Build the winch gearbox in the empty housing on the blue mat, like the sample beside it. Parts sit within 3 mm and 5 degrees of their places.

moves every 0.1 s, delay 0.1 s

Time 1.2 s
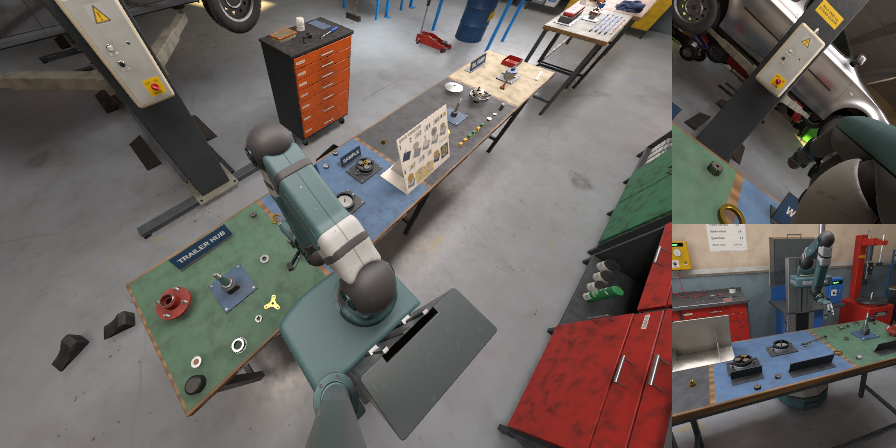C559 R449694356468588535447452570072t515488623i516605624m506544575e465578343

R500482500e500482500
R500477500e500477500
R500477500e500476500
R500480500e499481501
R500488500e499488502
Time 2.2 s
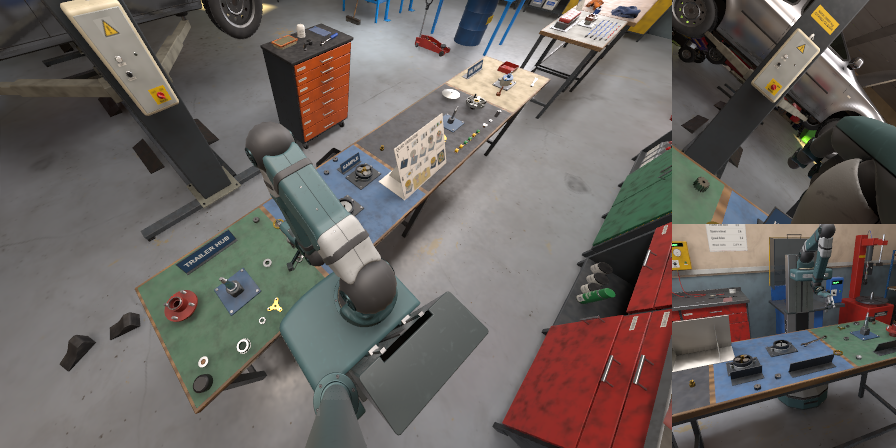C559 R449694356468588535447452570072t515488623i516605624m506544575e465578343

B497500500
B486500500
B475500500
B471500499
B480500499
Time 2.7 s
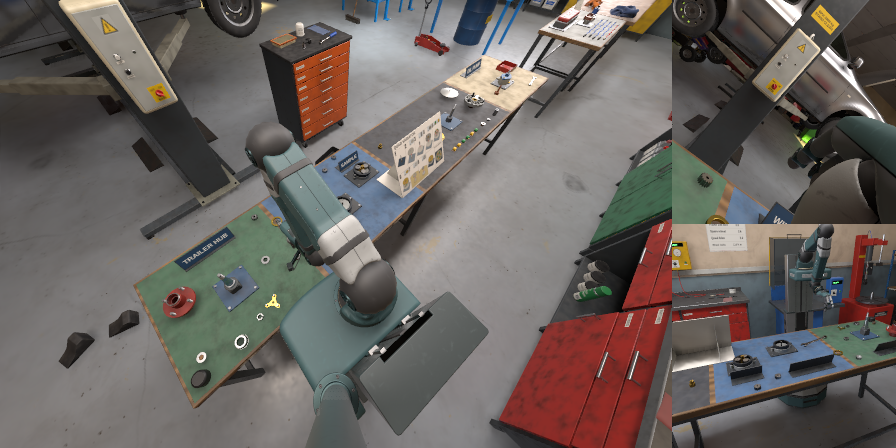C559 R449694356468588535447452570072t515488623i516605624m506544575e465578344

hold
hold
hold
hold
hold
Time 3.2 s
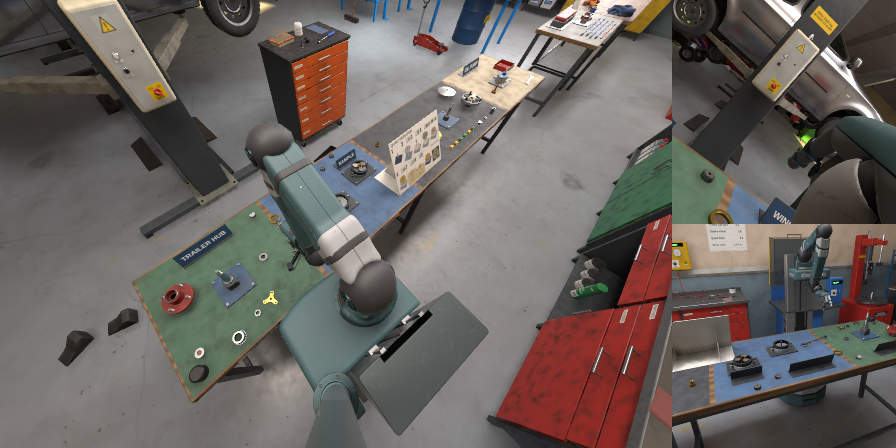C559 R449694356468588535447452570072t515488623i516605624m506544575e466578343

hold
hold
hold
hold
R499506493497500502500t500507502i500494502
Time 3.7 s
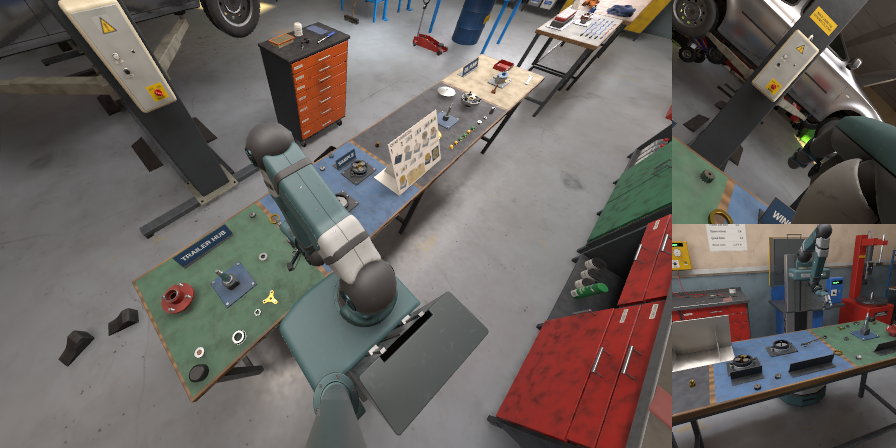C559 R449694356468588535447452570072t515488623i516605624m506544575e465578343

R498513486493501504500t500512501i500489501
R496521478489502507500i500488501
R495525472486502508500t500504500i500496500
R495529468484502508500t500501500
R495530467484502508500t500506501i500493501m500500499
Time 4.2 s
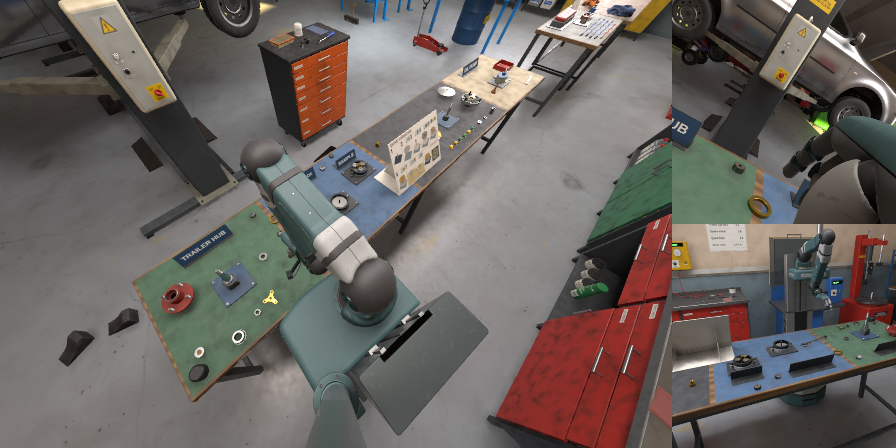C559 R447703346459589521454460579055t515499624i516594626m506544575e459587343

R495531467484502508500t500503500i500497500
R494531467483502507500t500510501i500490501m500500498
R494531466483502507500t500498499i500502499m500500501
R494531466483502506500t500498499m500500501
R494532466483501505500
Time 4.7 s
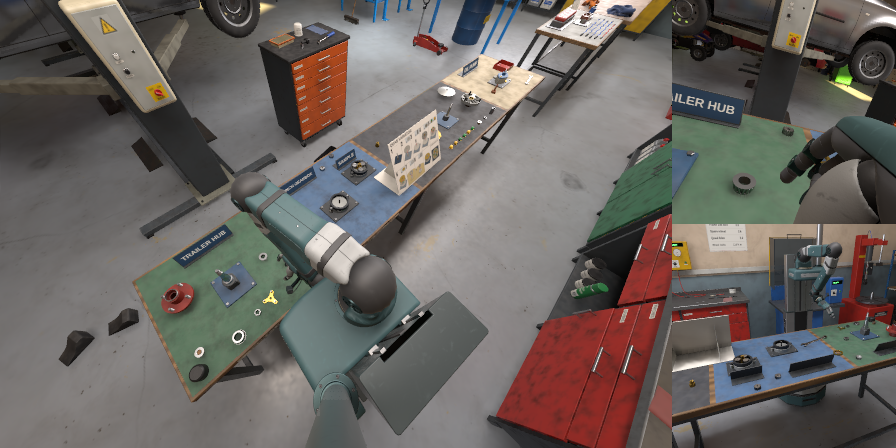C559 R444719328447585496461480590047t515504625i516589626m506544574e448606336

R494531467483501504500
R496524473486501502500
R497516481491500501500
R498508491495500501500
R499503497
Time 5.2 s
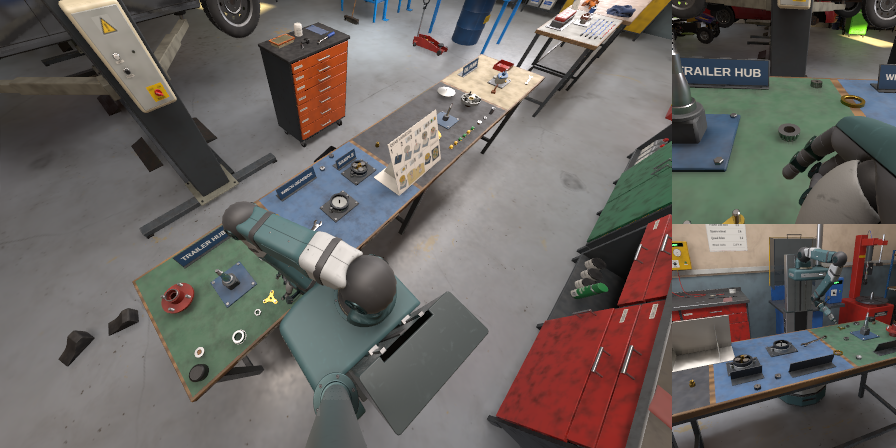C559 R441732313443579478463499593051t515502624i516592625m506544574e440620325

hold
hold
R494507497501497499500
R488514495501495499500
R490511495
hold
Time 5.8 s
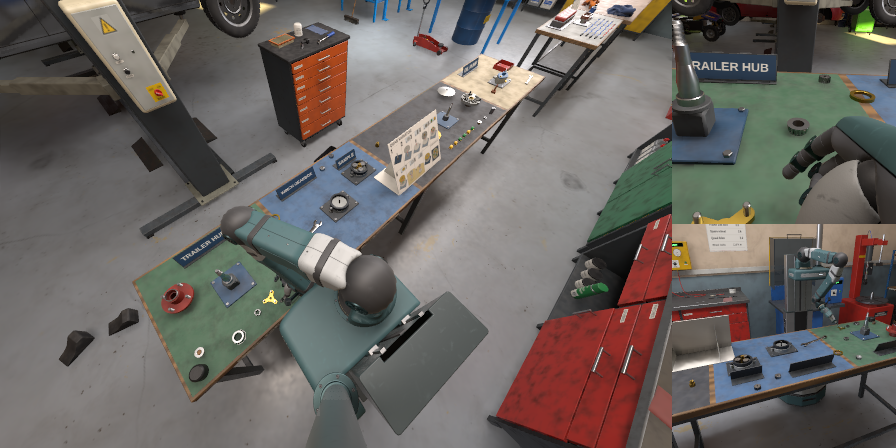C559 R439735312444579476460500592051t515502624i516592625m506544574e439622322

R500500500
hold
hold
hold
R492510496500498500500t500507500i500494500
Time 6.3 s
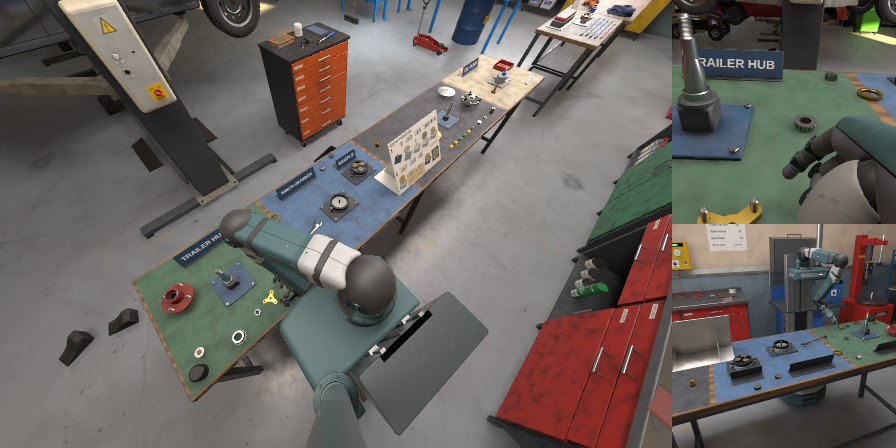C559 R438736311444579475459500591051t515502624i516592625m506544574e439622321

R485520493500495500500
R484521492500495500500t500506500i500494500
R489514495500497500500t500506500i500494500
R495507498i500494500
Rt500505500i500495500
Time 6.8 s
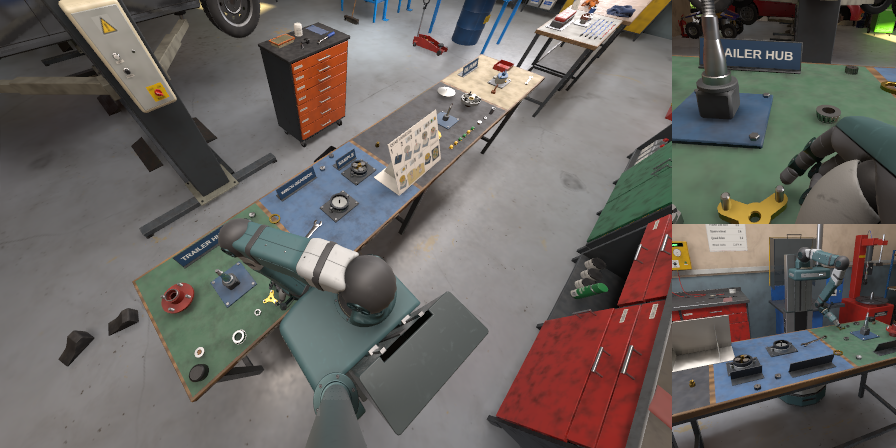C559 R432743309445579472454500589040t515509624i516584625m506544574e437627317

Ri500495500
Rt500504500i500499500
Rt500502500i500497500
Rt500509499i500491499m500500497
Rt501515498i501484498
Rt501516498i501484498m500500497
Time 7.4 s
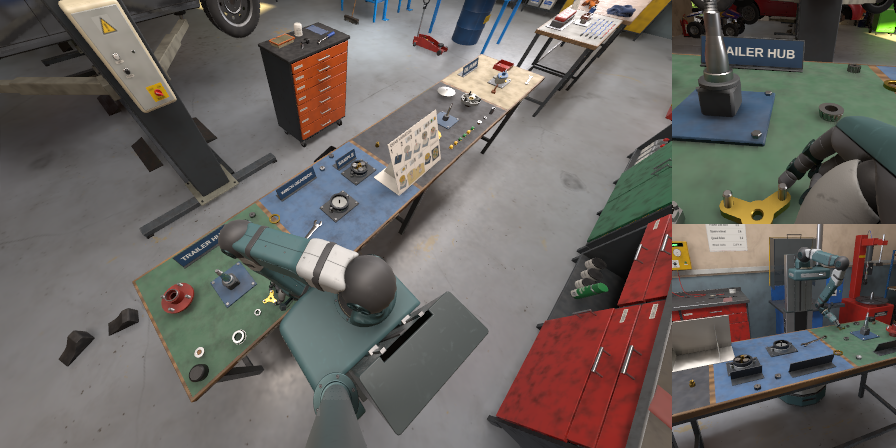C559 R432744309445579472454500589033t515514624i515579625m506544573e437627316

Rt501517498i502482498m500500497
Rm500500497
Rm500500497
Ri501483497m500500497
R500498500
R500496500m500500497
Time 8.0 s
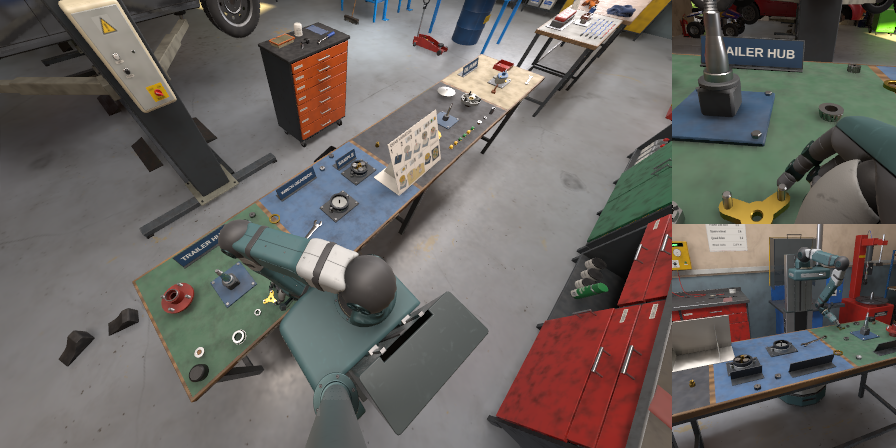C559 R432744309445579472454500589032t515514624i516578626m506544567e437627316

R500492500
R500489500m500500497
R500487500
R500487500
R501491499m500501499
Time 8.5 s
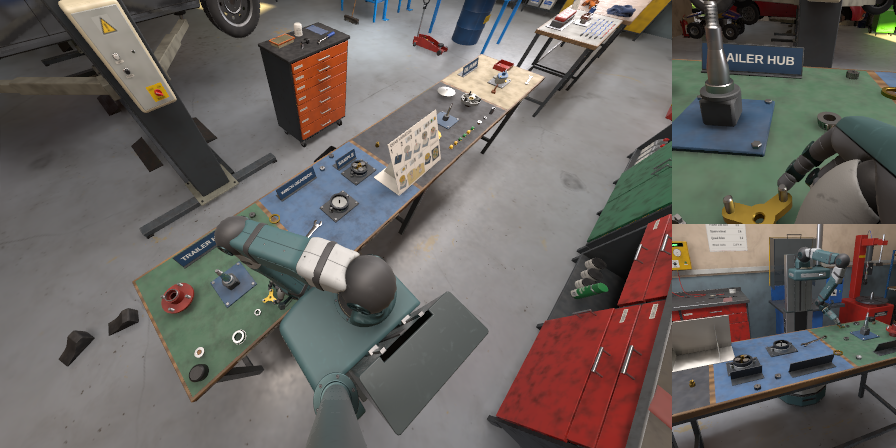C559 R432739309446579472454500589032t515514624i515578626m506544563e436623316

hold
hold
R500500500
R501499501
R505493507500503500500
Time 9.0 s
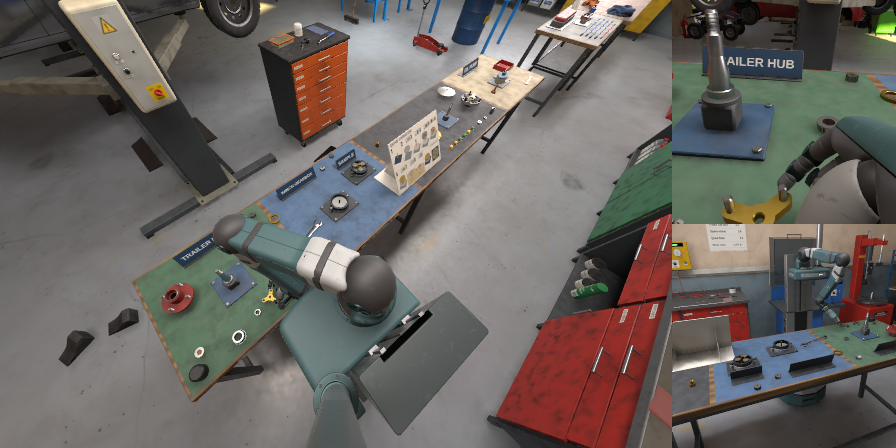C559 R432738308446579472454500589032t515514624i515578626m506545563e436621316

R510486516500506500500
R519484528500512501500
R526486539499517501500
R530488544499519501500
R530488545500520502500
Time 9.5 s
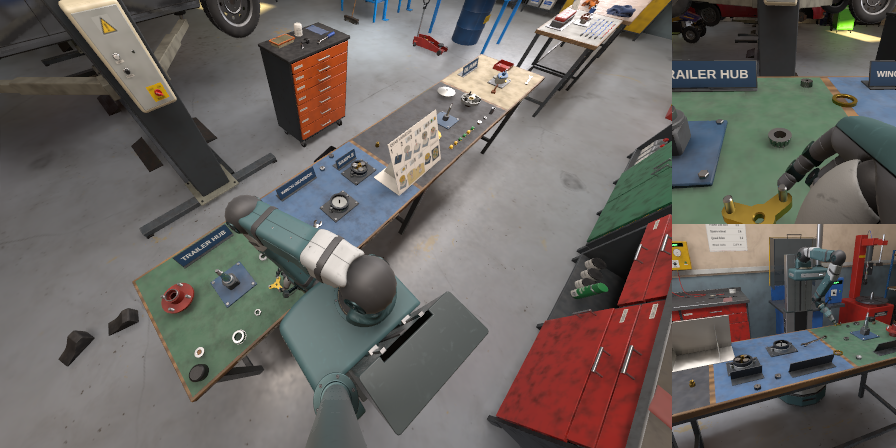C559 R440731322440578482472500596032t515514624i515578626m506545563e442617328

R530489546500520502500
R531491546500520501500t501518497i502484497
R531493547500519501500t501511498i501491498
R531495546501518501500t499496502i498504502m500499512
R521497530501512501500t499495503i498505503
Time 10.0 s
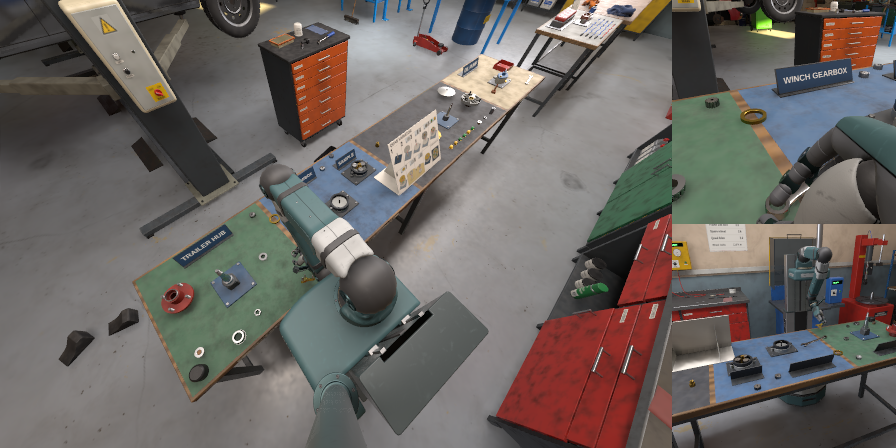C559 R456726346436577504507500600001t517535621i517558622m506545563e461612350

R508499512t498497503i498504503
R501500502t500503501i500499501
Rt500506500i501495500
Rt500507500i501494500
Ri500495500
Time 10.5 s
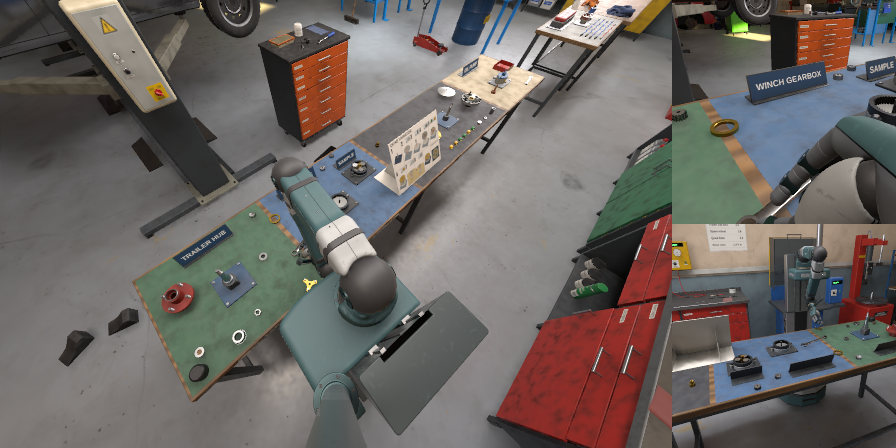C559 R459726352436576509514500599004t515533625i516561625m506544575e468611355

Rt500505500i500495500
Rt500505500i501495500
R500500499t500490500i499510500
R502501495500498498500t500476500i499523500
R504502492500497496500t500466499i499534499
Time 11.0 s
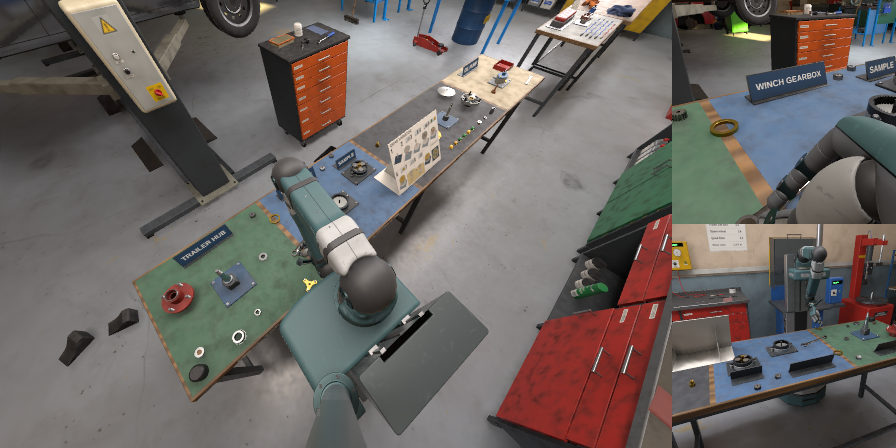C559 R459726351436576509514500599003t515534625i516560626m506544575e468611355

R504502490500497496500t500472499i500527499
R504502489500496496500
R506503486500495495500
R507504484500494494500
R508504482500494493500
